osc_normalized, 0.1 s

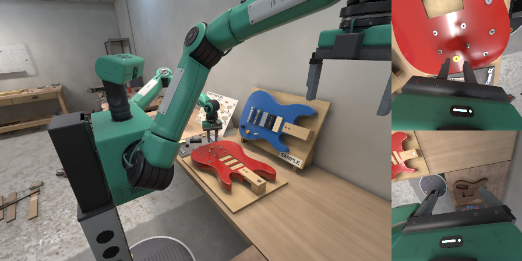R 387 -568 543, 0 0 -100, 0 -100 0, 110. L 538 113 126, -1 0 -100, -92 38 1, 33. Base. Camera -19 -737 655, 42 81 -41, 87 -49 -6

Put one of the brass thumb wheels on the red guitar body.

[0.000, 0.000, 0.000, 0.000, 0.000, 0.000, -1.00, 0.007, 0.015, -0.005, 0.000, 0.000, 0.000, 0.40, 0.000, 0.000, 0.000]
